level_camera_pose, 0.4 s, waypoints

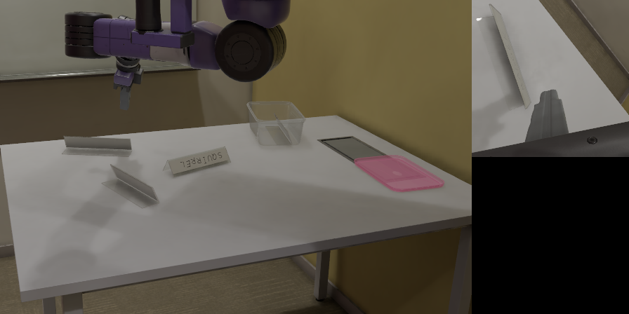R -320 497 1831, -15 90 41, 13 -39 91, 0. Camera 645, 1 34 94, 100 -3 0
R420624708485590541513461591000

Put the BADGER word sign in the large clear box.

R416632704483590540508461592033
